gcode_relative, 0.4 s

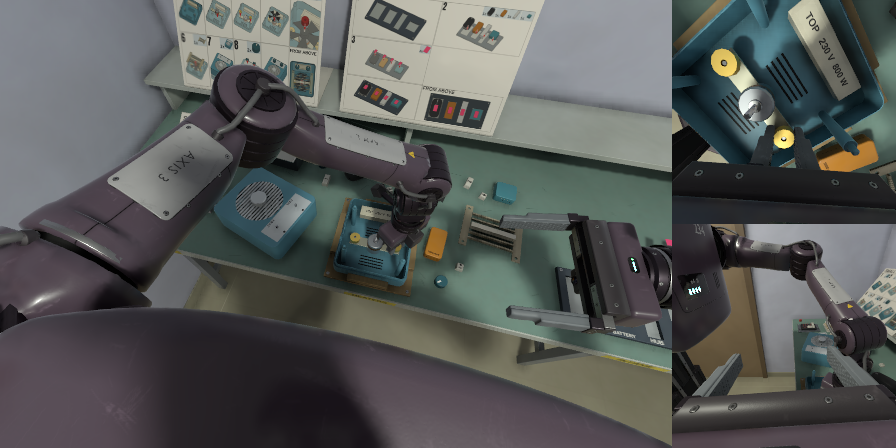R 310 -167 363, -4 98 -21, 100 6 5, 110. L 464 -52 46, 0 0 -100, 76 -65 0, 23. Base. Camera 120 14 703, 49 12 -86, 24 -97 0

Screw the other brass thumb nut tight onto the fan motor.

T2 G91 G1 X-0.5 Y0.3 Z-0.1 A0.1 B-0.3 C-51.8 S16.5
